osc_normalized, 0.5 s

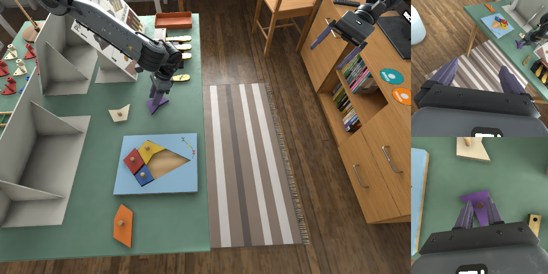R 120 -354 815, -9 -46 -88, -98 19 0, 32. L 456 144 1028, 5 -82 -58, -97 -18 16, 94. Camera 717 -476 1494, -42 25 -87, 55 84 -2

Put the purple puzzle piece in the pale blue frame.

[-0.005, -0.024, -0.032, 0.000, 0.000, 0.000, 1.00, 0.000, 0.000, 0.000, 0.000, 0.000, 0.000, -1.00]
